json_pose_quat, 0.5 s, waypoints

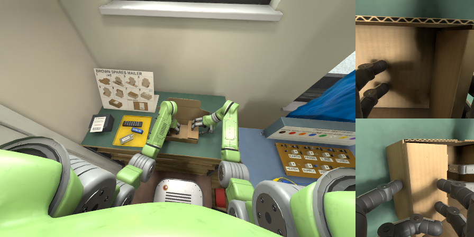R 475 -86 73, -7 54 -84, 8 84 53, 46, tips 18 -24 147, 18 38 147, -18 37 147, -18 22 110. L 476 96 18, 0 1 -100, 2 100 1, 75, tips 18 46 147, 18 -46 147, -18 -46 147, -18 46 147. Base. Head 6 57. Camera 99 8 769, 54 5 -84, 10 -99 0
{"right": {"position": [0.475, -0.086, 0.073], "rotation": [0.045, -0.031, -0.959, -0.279], "gripper": 0.046, "thumb": [0.018, -0.024, 0.147], "index": [0.018, 0.038, 0.147], "middle": [-0.018, 0.037, 0.147], "ring": [-0.018, 0.022, 0.110]}, "left": {"position": [0.476, 0.096, 0.018], "rotation": [0.000, 0.012, 1.000, 0.003], "gripper": 0.075, "thumb": [0.018, 0.046, 0.147], "index": [0.018, -0.046, 0.147], "middle": [-0.018, -0.046, 0.147], "ring": [-0.018, 0.046, 0.147]}, "base": [0.000, 0.000, 0.000], "head": [0.100, 0.998]}

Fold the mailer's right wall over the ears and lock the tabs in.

{"right": {"position": [0.474, -0.083, 0.066], "rotation": [-0.028, -0.011, -0.982, -0.184], "gripper": 0.044, "thumb": [0.018, -0.023, 0.144], "middle": [-0.018, 0.039, 0.146], "ring": [-0.018, 0.023, 0.101]}, "left": {"position": [0.475, 0.097, 0.008], "rotation": [-0.001, 0.010, 1.000, 0.019], "gripper": 0.080, "index": [0.018, -0.051, 0.147], "middle": [-0.018, -0.050, 0.147]}, "head": [0.099, 0.998]}
